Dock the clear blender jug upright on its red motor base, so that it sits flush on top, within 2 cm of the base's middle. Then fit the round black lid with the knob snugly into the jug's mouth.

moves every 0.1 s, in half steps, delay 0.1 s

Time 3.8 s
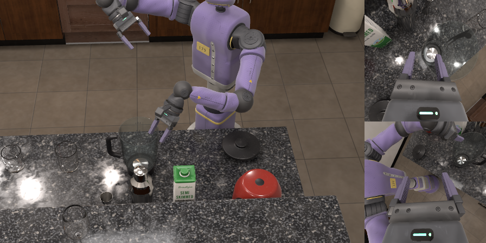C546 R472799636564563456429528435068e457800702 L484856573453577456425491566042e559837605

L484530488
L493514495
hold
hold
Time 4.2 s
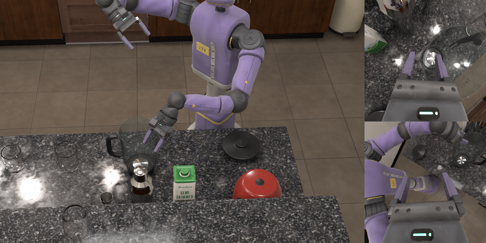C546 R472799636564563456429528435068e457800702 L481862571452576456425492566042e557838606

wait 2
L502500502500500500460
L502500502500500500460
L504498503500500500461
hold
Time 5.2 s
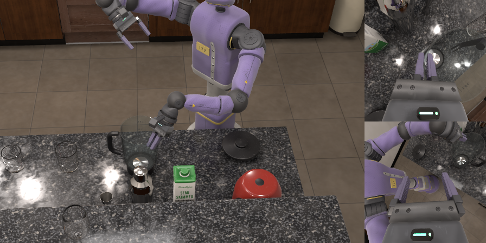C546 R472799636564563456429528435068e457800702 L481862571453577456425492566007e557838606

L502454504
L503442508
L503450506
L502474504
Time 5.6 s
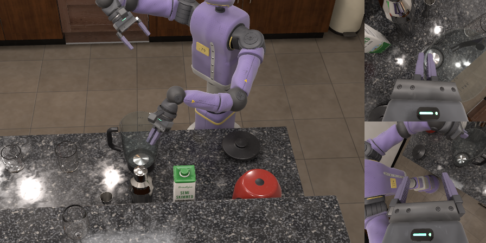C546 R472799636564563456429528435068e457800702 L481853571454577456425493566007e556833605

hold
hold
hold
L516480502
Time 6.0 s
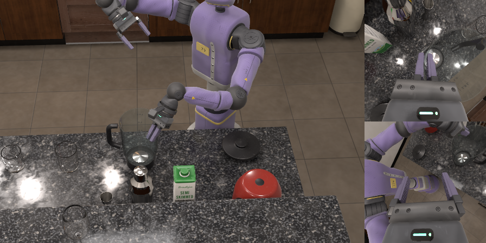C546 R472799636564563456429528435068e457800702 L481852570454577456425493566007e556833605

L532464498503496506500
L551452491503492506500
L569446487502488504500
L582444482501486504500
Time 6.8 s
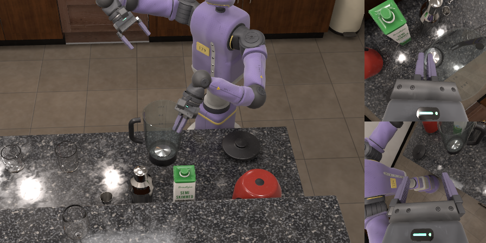C546 R473799636564563456429528435068e457800702 L509833564460577451417492555007e575825601

L593442482501482504500
L594442482498482502500
L595442484498480502500
L597444484501476504500
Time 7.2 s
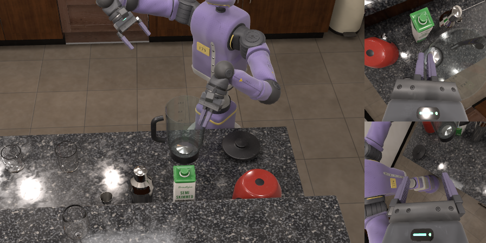C546 R473799636564563456429528435068e457800702 L529821560467577446410493544007e586820601

R501500506 L598450482501474504500
L600462475499474504500
L601476471499474504500
L602486465498476502500
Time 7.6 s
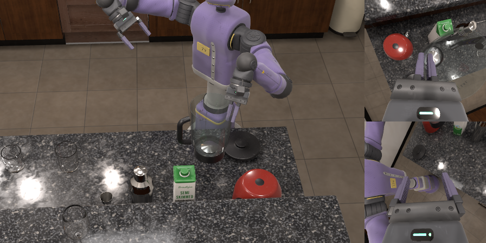C546 R473799636564563456429528435068e457800702 L551813554478577440404493527007e595816604

L602494461500480502500
L600498459501484504500
L600500459499484504500
L598506459498486502500
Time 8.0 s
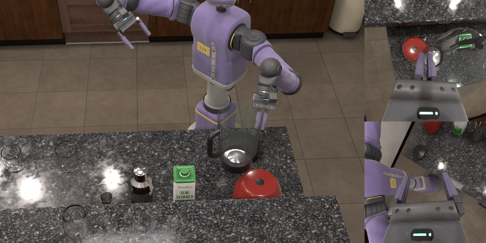C546 R473799636564563456429528435068e457800702 L573813544487577438401493513007e602815607

L592514462500488502500
L573526473501490504500
L552536483501492504500
L528536495
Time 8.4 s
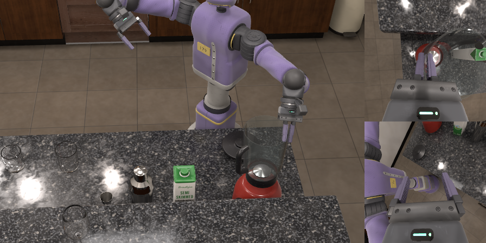C546 R473799636564563456429528436068e457800702 L590818535492577437400493504007e606816609

L508532503500498502500
L499518504502500500500
L492510503504500498500
L488506498501500496500
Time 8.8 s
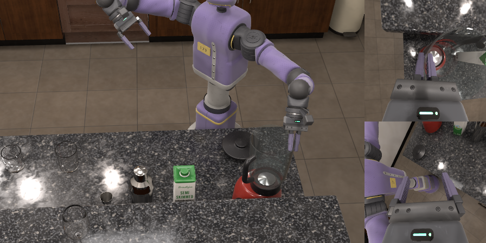C546 R473799636564563456429528435068e457800702 L593824535494578438400494503006e607817610

L487504496501500496500
hold
hold
L498502502498500498500
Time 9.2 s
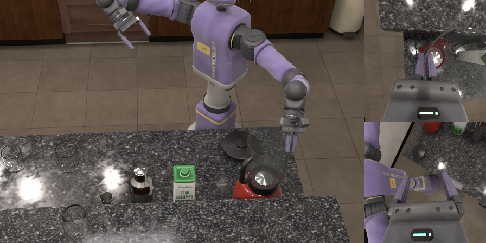C546 R473799636564563456429528436068e457800701 L591824534495580440400496503006e604817608

L498502502
hold
L499496506500500502500
hold
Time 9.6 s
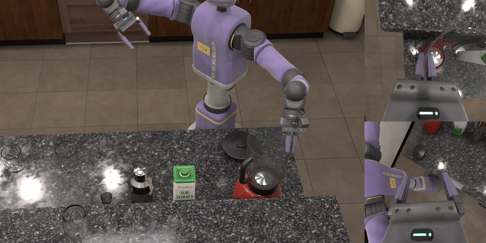C546 R473799636564563456429528436068e457800701 L591824534495580440400496503006e604817608

hold
hold
L501494508500500502500
hold
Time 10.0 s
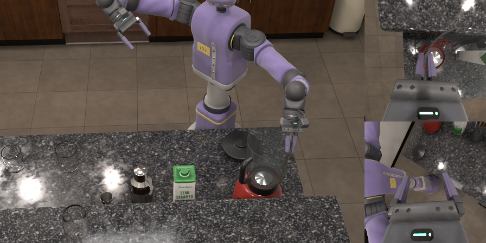C546 R473799636564563456429528436068e457800702 L591824534495580440400496503006e604817608

hold
hold
L499496506498500502540
L499498506498500500500
hold
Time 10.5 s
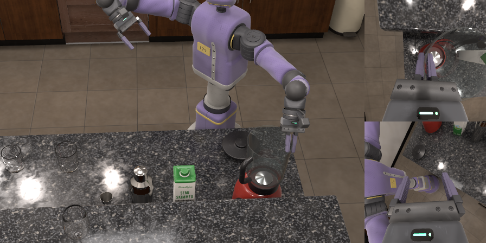C546 R473799636564563456429528435068e457800702 L591824534495580440400496503013e604817608

hold
hold
hold
hold
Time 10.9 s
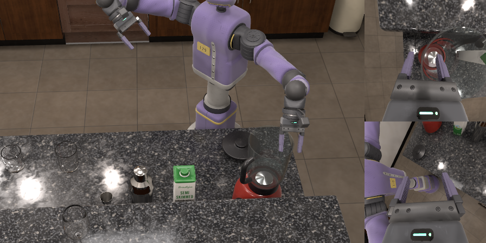C546 R473799636564563456429528435068e457800702 L591824534495580440400496503046e604817608

L501498504498500498500
Re501500492 L501498504496500497500e504494503
Le507488507
hold
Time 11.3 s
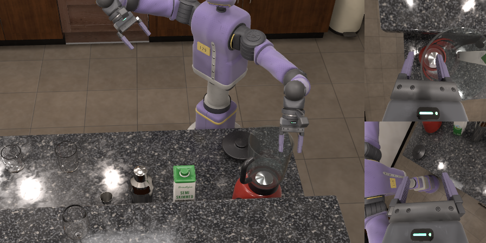C546 R473799636564563456429528435068e457800702 L591824534496579439400498503046e606815609

Re503500494 L501498506e500490502
Le500488502
L501496506
L500484512
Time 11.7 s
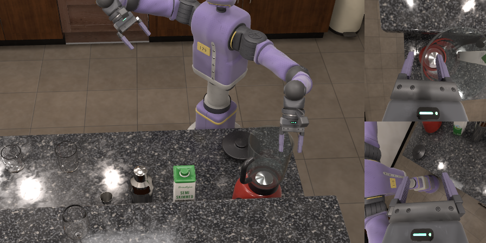C546 R473799636564563456429528435068e457800702 L591824534496579439400498503046e607814610

L501468522
L500448530e494482501
L503436538
L510446547500496500500
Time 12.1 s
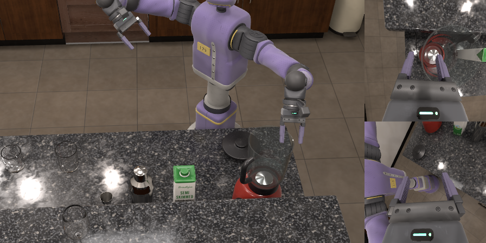C546 R473799636564563456429528435068e457800702 L591813539496579438400498503046e607811611

L519470554498494500500
L533498568498488502500
L541520582499482504500
L539544584499476504500
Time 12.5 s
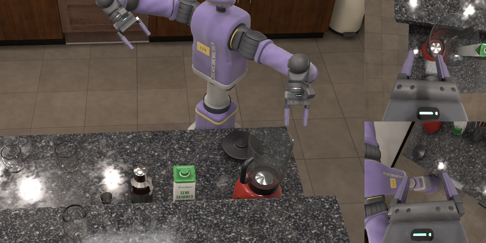C546 R473799636564563456429528435068e457800702 L598812553501578437400496494046e617815618

L528564577499474504500
L514580567503474506500
Re501500494 L505588554505474507500e531526555
L497594543505474507500e519522542
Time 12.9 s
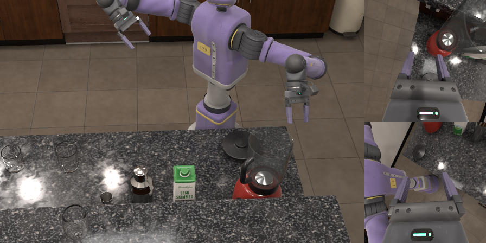C546 R473799636564563456429528435068e457800701 L602829567510578438404492474046e628821633

L490598535505474507500e512514531
L484598532505474505500e506506517
L478596533507474505500e500500502
L472594534507474505500e492498485
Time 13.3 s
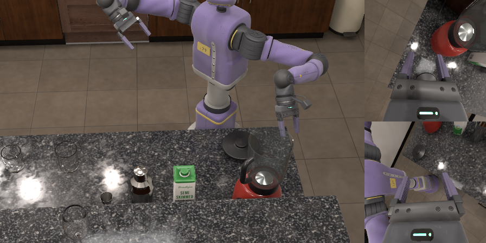C546 R473799636564563456429528435068e458800701 L598851574519580443411489455046e630823639

L468592534506474503500e489498473
L462586537506474503500
L457582542506474503500
L452576548508474501500
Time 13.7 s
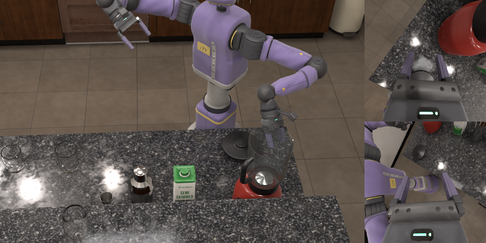C546 R473799636564563456429528436068e457800701 L590871582528583452422490438046e626822630

L446566555508472499500
L440554564506472499500
L437540573506474497500
L437524576505476493500
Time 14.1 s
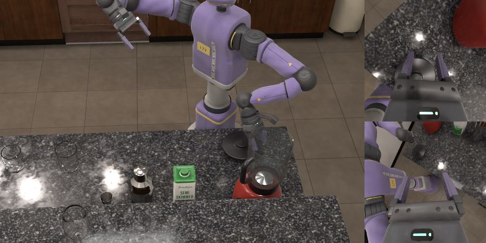C546 R473799636564563456429528436068e457800701 L577884595538584462436494423046e611822613

L439510578505478493500
L450500567505484495500e404502458
L464494551503488496500e424494471
L482494531502492498500
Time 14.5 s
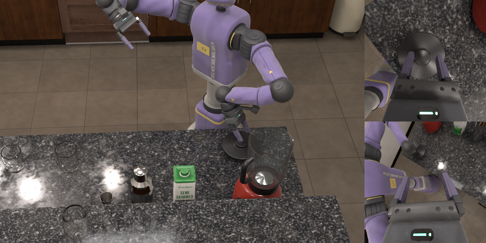C546 R472799636564563456429528436068e457800701 L566885609547583469446499416046e591823603

L493496511
hold
hold
hold
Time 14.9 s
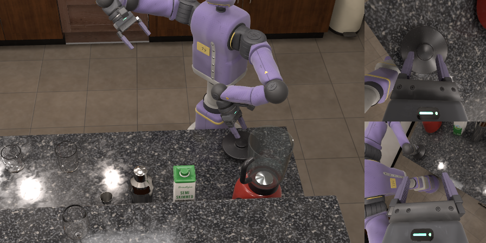C546 R473799636564563456429528435068e457800701 L565885610547583470447500415046e589823602

hold
hold
L498500502
hold
hold
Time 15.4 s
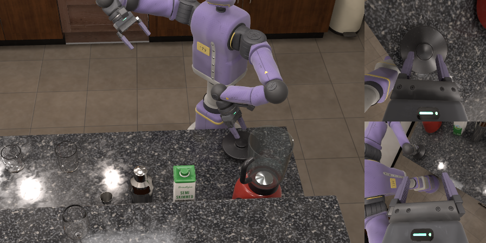C546 R473799636564563456429528435068e457800701 L565885610547583471448500415046e589823602

hold
L508520497500500500520
L513540494
L511544495
L508538497
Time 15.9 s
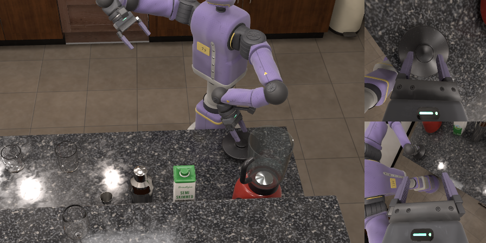C546 R473799636564563456429528435068e457800701 L566891609548583471448500415063e589826602

L504530499500500500500
L502522502
L502510502500500500500
hold
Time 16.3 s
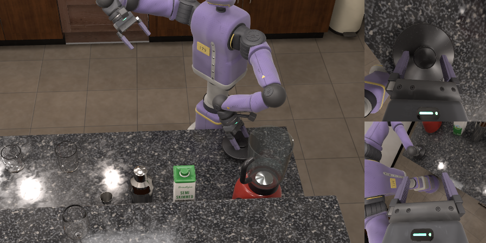C546 R473799636564563456429528435068e457800701 L567897608548583471448500415066e588828603

hold
hold
L500498502500500500460
L500500502500500500460
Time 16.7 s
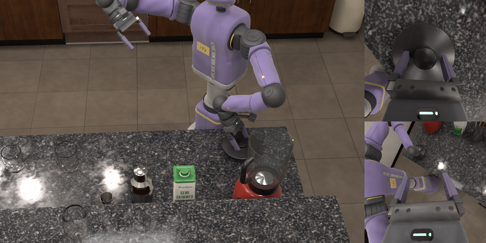C546 R473799636564563456429528435068e457800701 L567897608548583471448500415061e588828603

L501500504500500500460
L501500504500500500490
L500490502500500500490
L502472502500500500490
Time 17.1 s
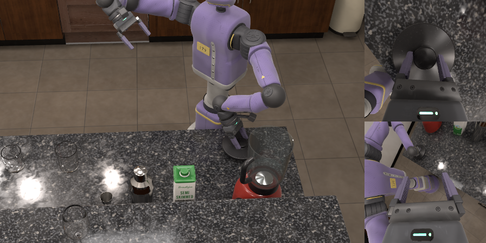C546 R473799636564563456429528435068e457800701 L567896608548583471448500415051e588828602

L502458502
L501452504
L500462502
L502482502
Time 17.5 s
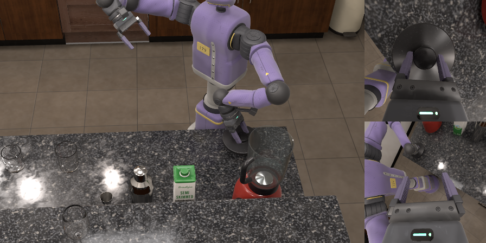C546 R473799636564563456429528435068e457800701 L567887608548583471448500415051e591824603

hold
hold
L494478487500506500500
L488456471500512500500
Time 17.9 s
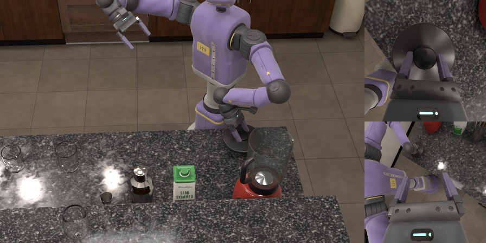C546 R473799636564563456429528435068e457800701 L567885607547583470446501416051e592823603

L480440454500520500500
L474428441498526500500
L472422435498528500500
L472418435498528500500
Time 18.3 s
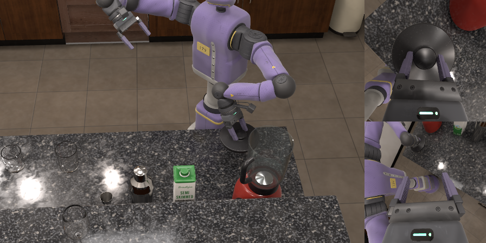C546 R473799636564563456429528435068e457800701 L561870594541583463432501427051e595817604

L470416437498530500500e496464502
L470414441498530498500
L469412445498530500500
L470410451498530500500
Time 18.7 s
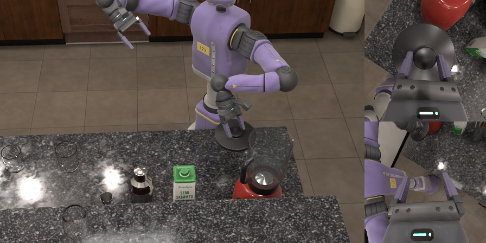C546 R473799636564563456429528435068e457800702 L554852581532583455417501444051e596809605

L471404459498528500500
L472400467498528500500
L475398477498526500500
L480398484498524500500e479452509
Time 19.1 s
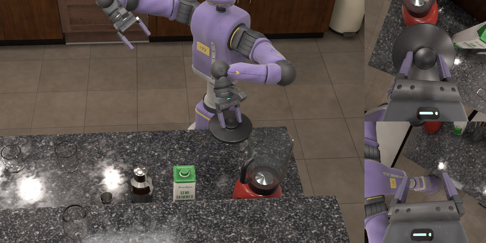C546 R473799636564563456429528435068e457800702 L548830572521583449407500462051e593802606

L486396488498524500500e484440516
L497396488498522500500e489438524
L518402480498518500500e495450523
L536414465498516498500e498470516
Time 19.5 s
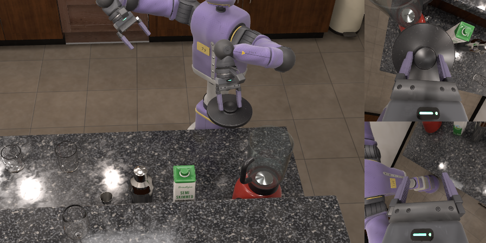C546 R473799636564563456429528435068e457800702 L548808568512583446402500478051e592790610

L554442447498512498500e501490506
L566466431498506500500e502502500
L571486424498504500500e499506496
L571498423
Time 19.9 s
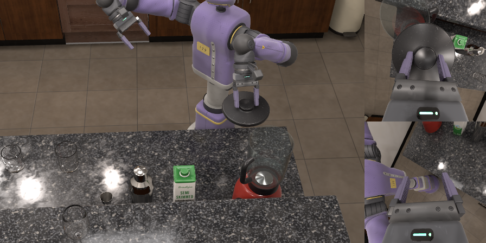C546 R473799636564563456429528436068e457800702 L561799554508583445401500485051e593789611

L571508424498500498500
L566516431
L550522449
L532524468
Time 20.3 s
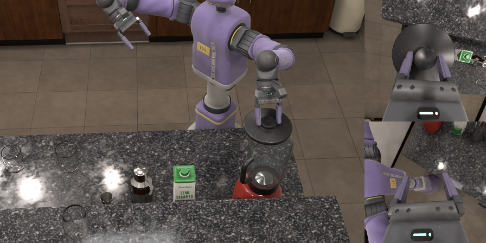C546 R473799636564563456429528436068e457800702 L575802538508583445401500486051e590791609

L516516486
hold
hold
hold
hold
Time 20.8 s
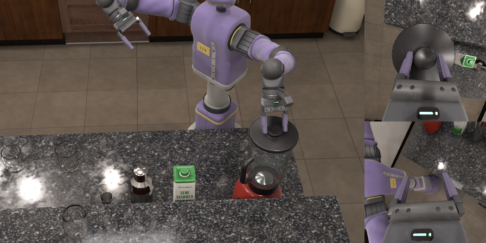C546 R473799636564563456429528435068e457800702 L577804536509583445401500485051e589792609

hold
L501500508
L499502510
L499500510
hold
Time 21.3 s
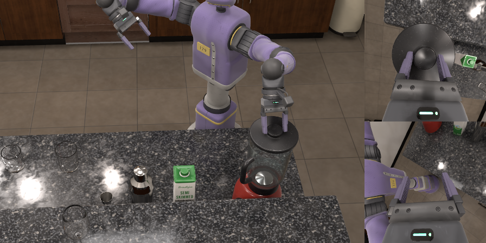C546 R473799636564563456429528435068e457800702 L577804536509583445401500485051e590793609

hold
L495508507
L493516509
L495520509
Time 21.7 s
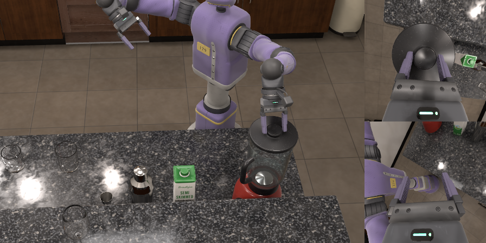C546 R473799636564563456429528435068e457800702 L576806536509583445401501485051e592794609

L499520506
L501518504
L501516504
L501514504
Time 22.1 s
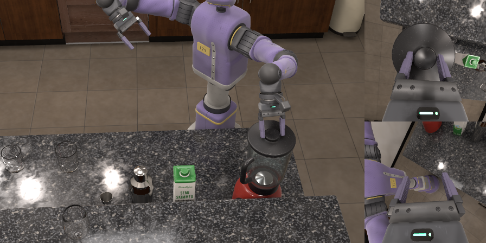C546 R473799636564563456429528435068e457800702 L576810536509583444401500485051e594796608

L500520502
L500522500
L500520498
hold
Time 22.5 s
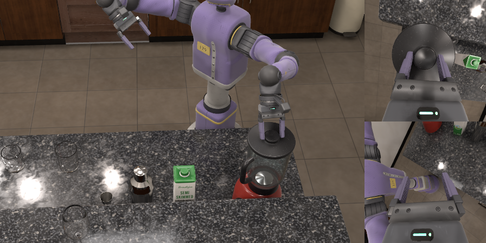C546 R473799636564563456429528435068e457800701 L576811536509582444401501485051e594797608

L500516500
hold
hold
L500512502504500501517
L500506502
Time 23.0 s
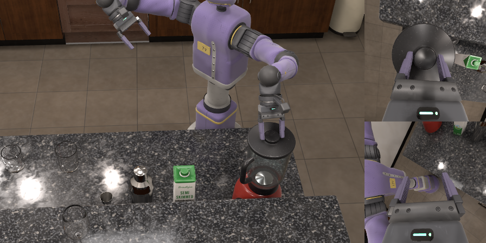C546 R473799636564563456429528435068e458800701 L576811536509582444401501485051e594797608

L501506504
L501500506
L502488512500500500500
L499474522
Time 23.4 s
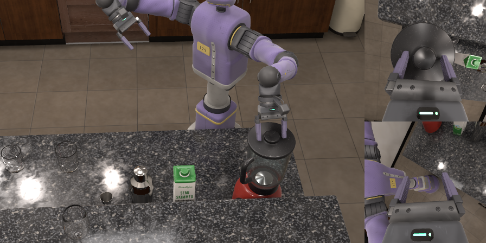C546 R473799636564563456429528436068e457800701 L575812536509583445401501485068e594797608

L495458543
L492448562
L491452574
L489460576
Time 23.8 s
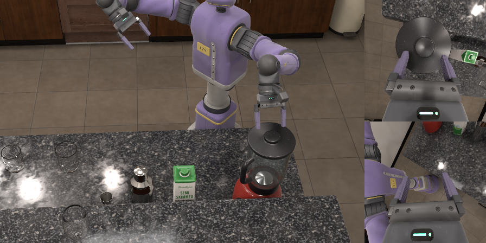C546 R473799636564563456429528435068e457800702 L574803546509583444401501485068e598795611

L492472562
L493482543
L497492525
hold
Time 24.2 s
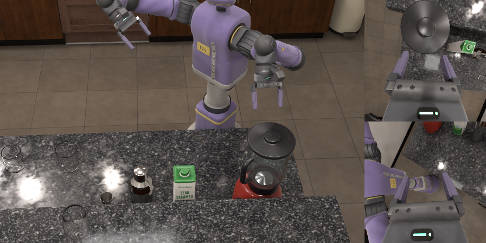C546 R473799636564563456429528435068e457800701 L572797557509583444401501485068e601794612

L501498506
hold
hold
hold
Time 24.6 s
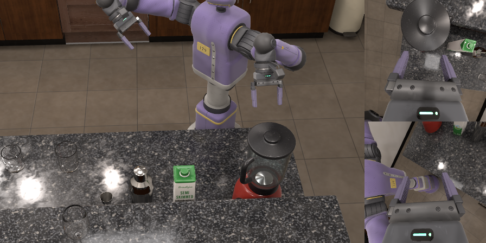C546 R473799636564563456429528435068e457800701 L573797557509583445401501485068e601794612

L499498504
hold
hold
L501498504
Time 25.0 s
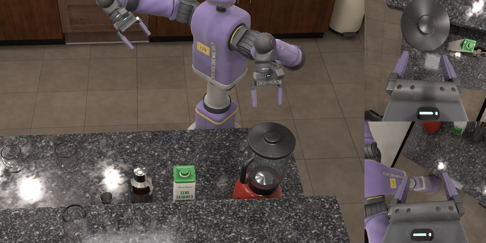C546 R473799636564563456429528435068e457800701 L572797557509583445401501485068e601794612

hold
hold
hold
hold
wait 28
done
